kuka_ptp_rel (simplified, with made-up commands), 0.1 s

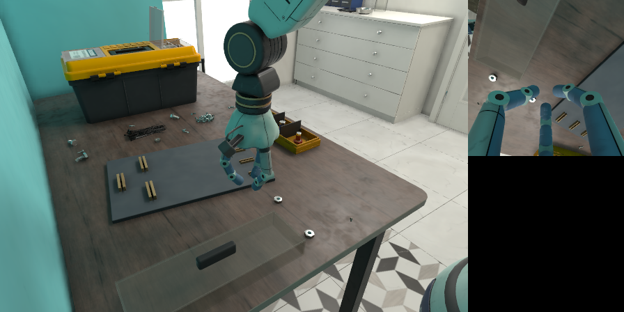R joints 12 10 120 3 38 22, 375 -83 98, 2 -1 -100, 81 -59 3, 25, tips 0 -20 146, 18 10 147, -18 10 146. Torso joints 161. Base. Camera 210 374 453, 34 -78 -53, -92 -39 -1

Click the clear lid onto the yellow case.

PTP_REL {A1 -3.29, A2 -0.39, A3 0.54, A4 -1.11, A5 -0.24, A6 4.09}
GRIP(24.8)
